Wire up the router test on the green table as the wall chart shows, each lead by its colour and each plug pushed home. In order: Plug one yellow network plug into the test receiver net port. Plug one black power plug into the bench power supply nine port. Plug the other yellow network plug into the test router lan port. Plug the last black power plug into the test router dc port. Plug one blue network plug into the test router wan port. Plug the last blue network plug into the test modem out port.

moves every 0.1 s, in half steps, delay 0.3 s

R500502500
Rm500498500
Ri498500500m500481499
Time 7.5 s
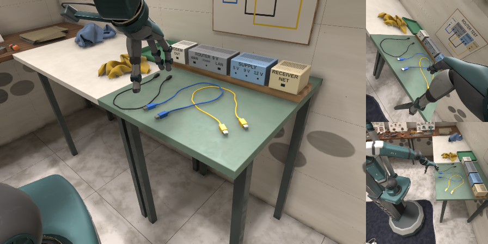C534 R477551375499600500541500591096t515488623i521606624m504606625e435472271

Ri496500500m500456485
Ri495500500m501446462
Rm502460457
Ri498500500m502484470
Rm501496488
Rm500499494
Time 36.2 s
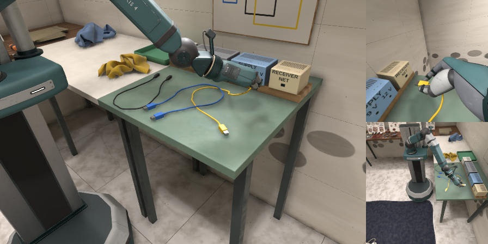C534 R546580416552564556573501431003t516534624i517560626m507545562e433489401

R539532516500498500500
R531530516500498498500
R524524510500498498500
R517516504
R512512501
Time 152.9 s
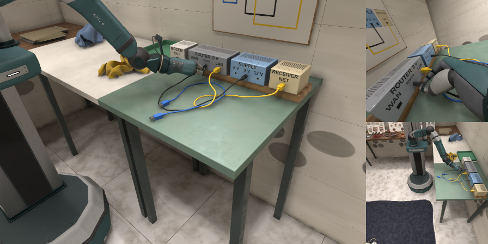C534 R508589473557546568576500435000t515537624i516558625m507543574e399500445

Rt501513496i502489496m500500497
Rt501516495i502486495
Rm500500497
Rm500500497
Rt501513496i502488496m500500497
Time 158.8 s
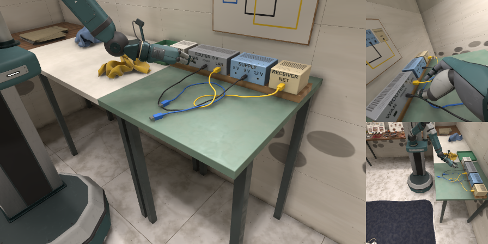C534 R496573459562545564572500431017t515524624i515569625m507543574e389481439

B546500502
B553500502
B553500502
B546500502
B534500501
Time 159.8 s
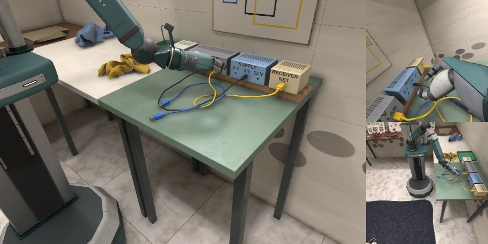C534 R520573440561545565573500431017t515524624i515569625m507543574e413481419

hold
hold
R496498501486494507500
R490496500470488513500
R485492501456480518500
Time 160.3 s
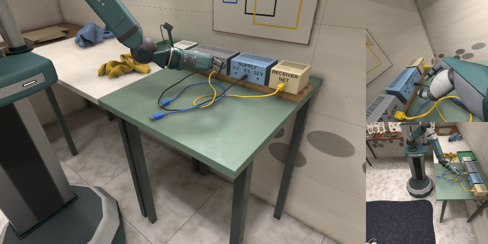C534 R519573440561545565573500431017t515524624i515569625m507543574e413481419

R482492500447474522500
R483492502445468524500
R483492502446464526500
R483494502448462527500
R483494502453460526500
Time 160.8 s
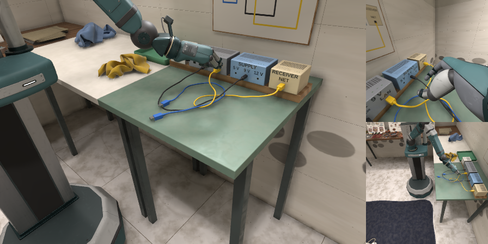C534 R516573440543573553583490446017t515524624i515569625m507543574e409476419

R483494504455456526500
R483496504457454526500
R483498504459452525500
R481500504461450525500
R480500505463448526500
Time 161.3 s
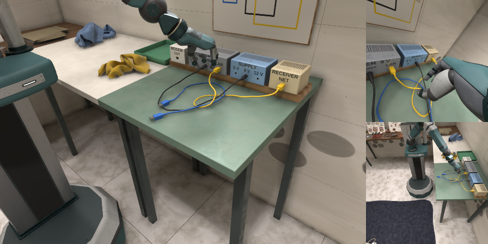C534 R510573439508597523599496483017t515524624i515569625m507543574e405472419

R482500506467446527500
R481502504469444525500
R481500504473444526500
R479502503475442527500
R478502505477442527500
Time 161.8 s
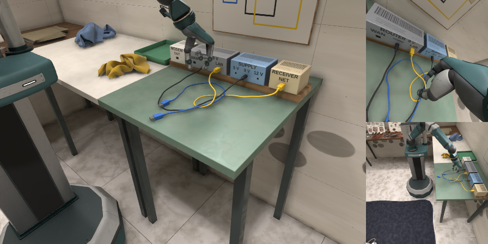C534 R504573439483598488594520528017t515524624i515569625m507543574e408476421

R479502503481440528500
R477502501483440529500
R477502501487440528500
R477502501489440528500
R477500501493440529500
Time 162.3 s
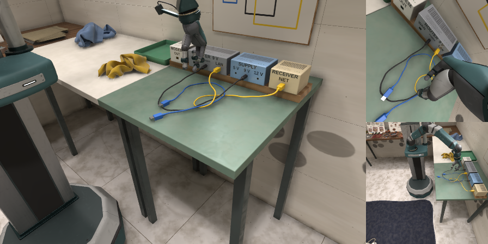C534 R498573439475587456560549563017t515524624i515569625m507543574e413483424

R475502500494440532500
R474502498498440533500
R476502498500440533500
R476502498504440534500
R474502498506442534500
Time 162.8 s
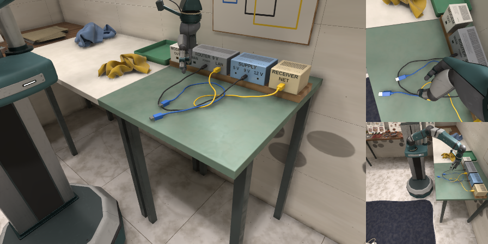C534 R492573438484577438504563578017t515524624i515569625m507543574e418492428

R474504498510444535500
R474506496512444536500
R474512496516444537500
R474518496520446538500
R472532495521448540500
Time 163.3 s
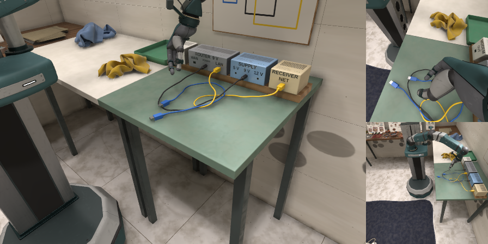C534 R486573437494578437446550568017t515524624i515569625m507543574e422501430

R472546495524452539500
R474554496521462534500
R476552496518470527500
R484542496514480520500
R490526498507488512500
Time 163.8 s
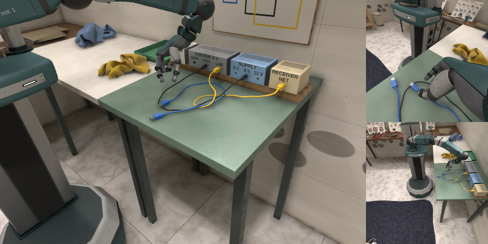C534 R479582437493587451409515539017t515524624i515569625m507543574e426512432

R496512499503496505500
hold
hold
R500498500500500500500
hold
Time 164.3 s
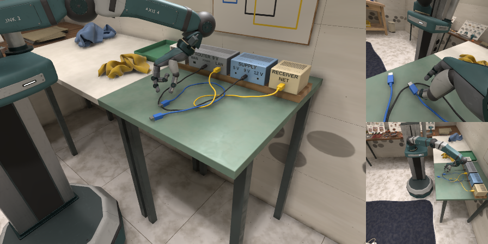C534 R476590436488590458404500527017t515524624i515569625m507543574e427521432

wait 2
R500512482500504500500
R502526466500506500500
R502532467500506500500
R500530482500504500500
R499522494
R500516498
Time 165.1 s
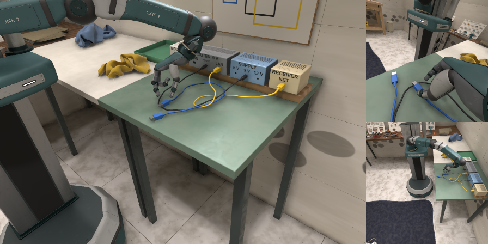C534 R476593432486590458405500530017t515524624i515569625m507543574e428522430

R500510500
R500506500
R500504500
hold
hold
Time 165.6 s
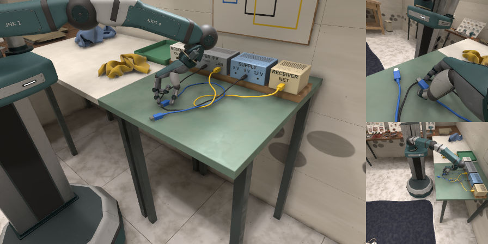C534 R476598430486590458405500531017t515524624i515569625m507543574e428525429

R502500500t500505500i500495500
R504498501
Rt500505500i500495500
Rt500504500i500495500
Rt500504500i500495500
Rt500504500i501495500
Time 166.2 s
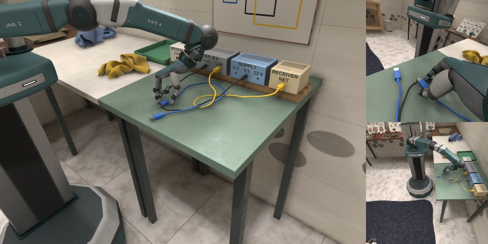C534 R477598430486590458405499531012t515528624i515566625m507543574e429526429

Rt500502499i500497499
Rt501508497i501492497m499500499
Rt501513495i502487495m500500497
Rt501515495i502486495
Rm500500497
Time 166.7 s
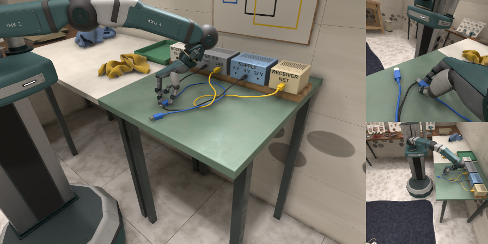C534 R477597430486590458405500531006t515531625i515561626m507543574e429526429

Rt502513496m500500497
R500496500m500500497
R500476500497504495500t503513496m500500497
R501456502492510490500
R507454504482524479500m500500497
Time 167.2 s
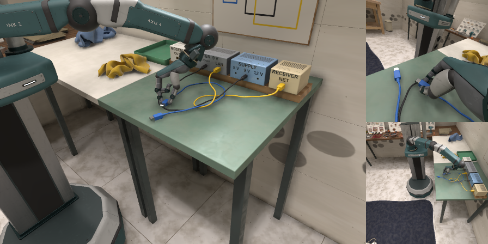C534 R477597430486590458405500531003t514533623i516560625m507544570e429526429

R513470505473540469500
R517482506470548462500m500500497
R517488508472552462500
R517488506476554463500
R519490505480556464500m500501499
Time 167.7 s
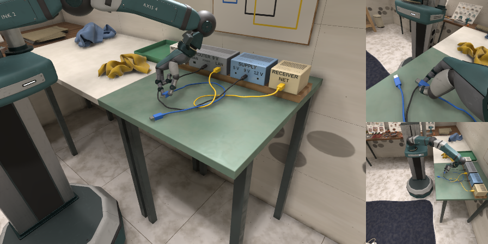C534 R478589431491586449413518546004t515533623i516560625m507544565e427514429

R518490502482556465500
R518490502486558464500
R518488500488560464500
R520488501492562467500
R520490501495562468500
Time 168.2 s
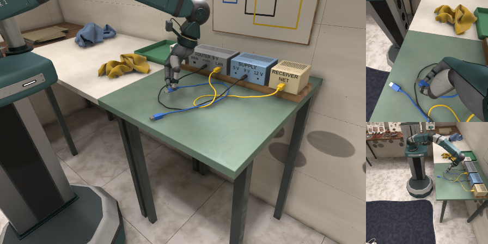C534 R483586433488576436455553572004t515533623i516560625m507545563e423503429

R518490500497562468500
R518490500501562469500
R518492500503562470500
R518494500507562471500
R516492500509564471500
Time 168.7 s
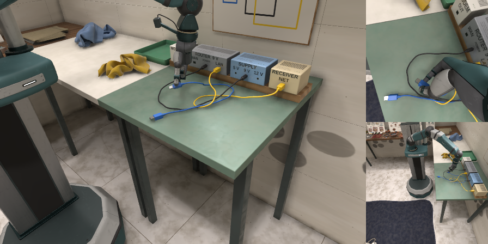C534 R487584434477576439509564576004t515533623i516560625m507545563e419492426

R515492499513564472500
R515494499515562471500
R515496499519562472500
R515496499521560472500
R515498499525560473500t504513496
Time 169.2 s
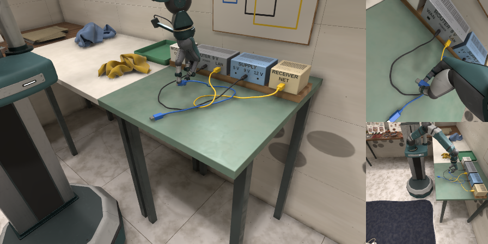C534 R492582434468587463569549553004t515533623i516560625m507545563e413482423

R513498499527558474500
R511498498531558475500
R511498497533556475500
R511500497535554476500
R511502497537550474500
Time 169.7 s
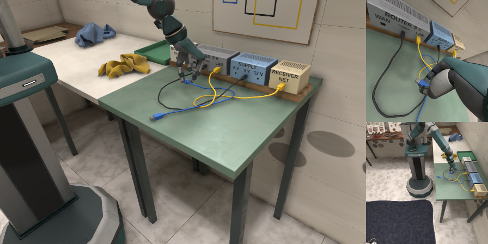C534 R496582436479598497597521513004t515533623i516560625m507545563e407474420

R509502498534542477500
R507502498529534482500
R504500499521522489500
R502502499512512493500
R500500500505506497500
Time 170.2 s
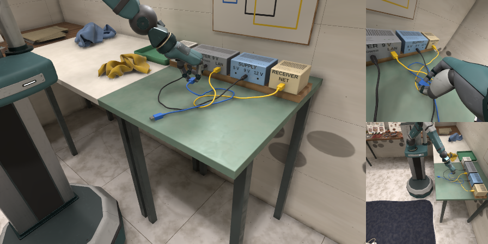C534 R500582436505596529596503473004t516533623i516560625m507545563e404471418

hold
hold
hold
hold
hold
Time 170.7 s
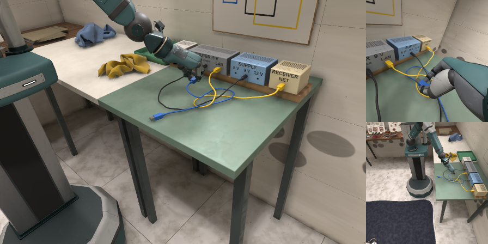C534 R501582437518590540591500459004t516533623i516560625m507545563e405471418

hold
B499500500
B492500499
B480500498
R498498501 B466500497
B454500496
B445500495
B439500494
B436500494
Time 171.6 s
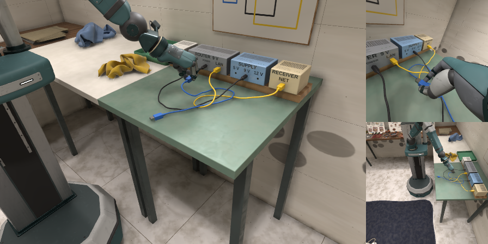C534 R496582441518590540591500459004t516533623i516560625m507545563e399471423

B436500494
B440500494
B447501494
B457500495
B469500498
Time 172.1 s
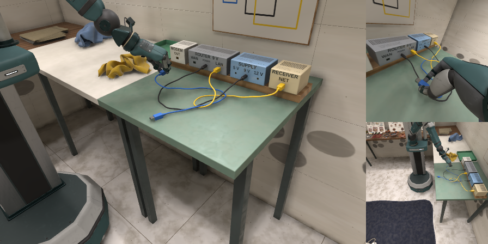C534 R472582459518590540591500458004t516533623i516560625m507545563e375471442

Rt501513496 B483500500
hold
hold
hold
R498498501500500500500
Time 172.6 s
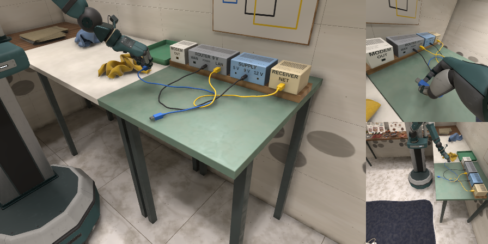C534 R457582470519590539590500456004t516533623i516560625m507545563e360471454

hold
hold
hold
R500500500
hold
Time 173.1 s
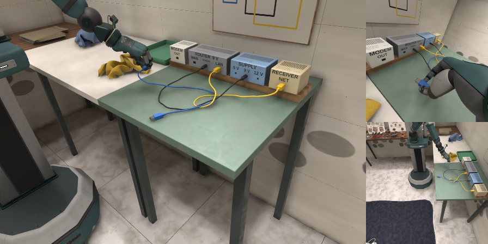C534 R457582470519590539590500456004t515533623i516560625m507545563e360471454

hold
R516512492500502500500
R535526484500504500500
R549540477500504500500
R552546473500504500500
R536544480500504498500
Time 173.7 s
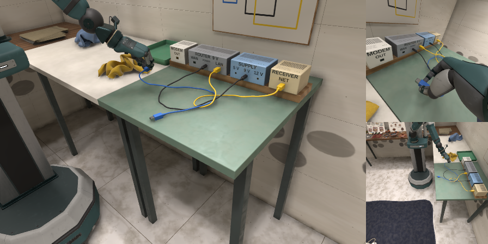C534 R460583469519590539590500455004t515533623i516560625m507545563e361472454

R517540488
R505530495
R500522498t503513496
R499516498
R500510500
